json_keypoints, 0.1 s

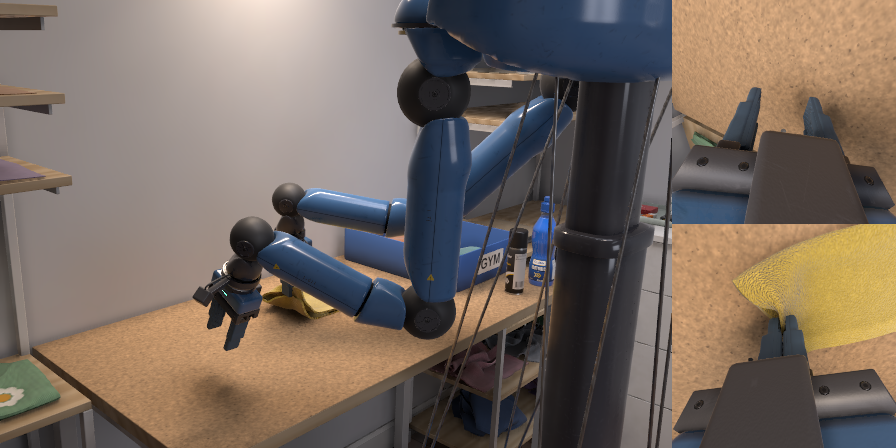R 545 117 61, 14 -12 -98, -6 -99 11, 6. L 399 403 86, 42 0 -91, -91 1 -42, 49. Base. Camera -602 1085 615, 69 -67 -26, -69 -72 1
{"right": {"points": [528.6, 131.0, 178.6, 545.6, 129.5, 59.2, 544.2, 104.0, 62.0]}, "left": {"points": [348.0, 403.0, 194.6, 367.3, 403.2, 71.3, 429.7, 402.4, 100.3]}, "base": [0.0, 0.0, 0.000]}

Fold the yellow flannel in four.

{"right": {"points": [528.6, 104.6, 206.2, 545.4, 112.1, 87.1, 544.1, 89.5, 87.6]}, "left": {"points": [347.9, 403.3, 194.4, 367.2, 403.5, 71.1, 429.7, 402.7, 100.1]}, "base": [0.0, 0.1, 0.001]}
